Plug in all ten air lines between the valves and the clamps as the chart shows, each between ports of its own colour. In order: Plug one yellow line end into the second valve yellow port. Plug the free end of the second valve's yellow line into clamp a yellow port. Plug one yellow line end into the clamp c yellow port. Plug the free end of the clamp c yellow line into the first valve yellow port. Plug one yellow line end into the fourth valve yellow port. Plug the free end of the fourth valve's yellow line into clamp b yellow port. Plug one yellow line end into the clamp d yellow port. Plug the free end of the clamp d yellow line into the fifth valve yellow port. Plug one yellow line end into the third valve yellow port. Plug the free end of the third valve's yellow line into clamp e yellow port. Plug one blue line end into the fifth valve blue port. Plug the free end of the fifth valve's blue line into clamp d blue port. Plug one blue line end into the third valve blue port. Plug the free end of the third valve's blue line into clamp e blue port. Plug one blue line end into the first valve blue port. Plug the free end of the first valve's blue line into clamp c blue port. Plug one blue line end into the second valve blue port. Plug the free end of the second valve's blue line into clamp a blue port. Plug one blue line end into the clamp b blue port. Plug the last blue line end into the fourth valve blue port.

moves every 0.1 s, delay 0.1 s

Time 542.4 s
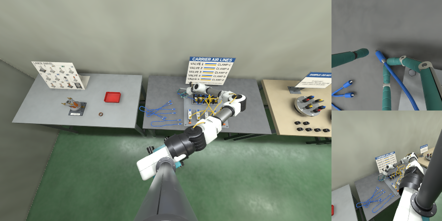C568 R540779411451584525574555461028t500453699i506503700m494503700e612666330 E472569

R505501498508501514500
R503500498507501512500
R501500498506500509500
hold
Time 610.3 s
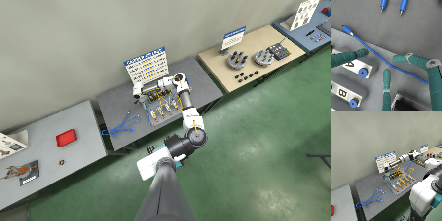C568 R447772365508596475472527592045t500453699i517510700m483510700e524662368 E472569

R505512500500503500500
R502511499
R500509499
R499506498
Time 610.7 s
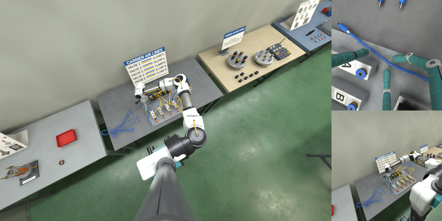C568 R449777366507596473476528593045t500453699i517510700m483510700e525666368 E472569

hold
R500500498
Ri501500500
Ri502500500
Ri496497501m505497501
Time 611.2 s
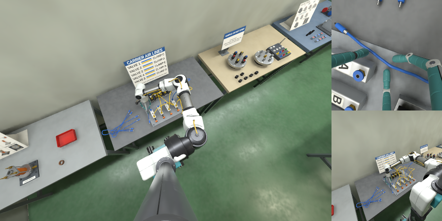C568 R449778366507596474475527593045t500453699i517510699m483510699e525666368 E472569

Ri494496500m506496500
Ri495497500m504498500
Ri497498500m503499500
Ri498498500m503499500
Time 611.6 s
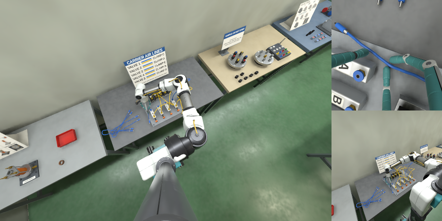C568 R449778366507596474476527593036t500453699i512506700m489506700e525666368 E472569

Ri497498500m503498500
Rm503498500
hold
hold
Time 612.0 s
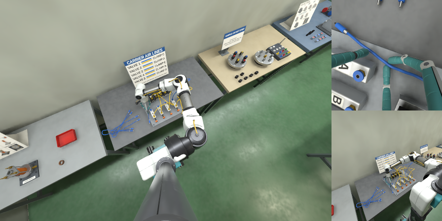C568 R449778366507596474476527593031t500453699i509504700m492504700e525666368 E472569

hold
R497490498
R493482497501501501500
R483481494501504501500e493491500
R473488489501507500500e481494498
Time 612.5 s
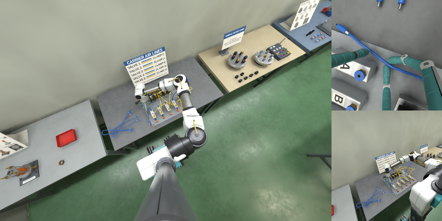C568 R449776365507596474476527593031t500453699i509504700m492504700e525665368 E472569

R464494486501508500500
R462499485501508500500
R467505486500507500500
R475511489500506500500
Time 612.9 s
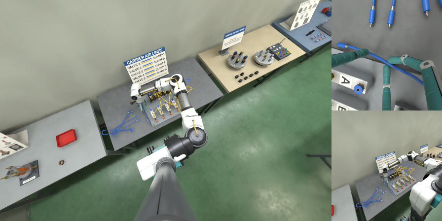C568 R436773361504597474485526595031t500453699i509504700m492504700e515664366 E472569

R485517493
R493518496
R499514498
hold
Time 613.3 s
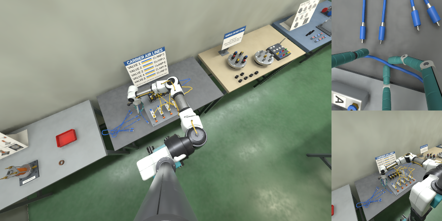C568 R432779359503596474489526596032t500453699i509504700m492504700e511669365 E472569

R500501499
hold
hold
Ri506504499m495503499
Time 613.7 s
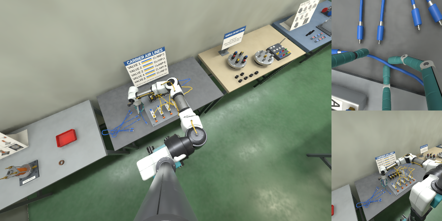C568 R432780359503597474488526596032t500453699i509504700m492504700e511669365 E472569

hold
Ri506505500m494504500
Ri504503501m495503501
Rm496502500
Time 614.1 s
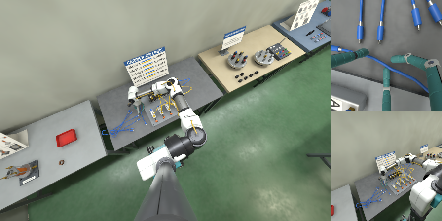C568 R432780359503597474488526596040t500453699i515508699m487508699e511669365 E472569

hold
hold
hold
hold
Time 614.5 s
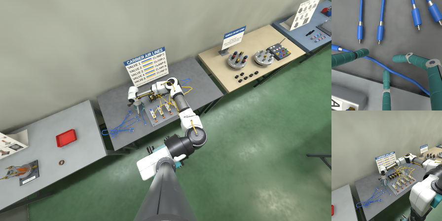C568 R432780359503597474488526596045t500453699i517510700m483510699e511669365 E472569

R500492499
R501486499501500500500
R505483500504500501500
R510486501508500501500e514483506
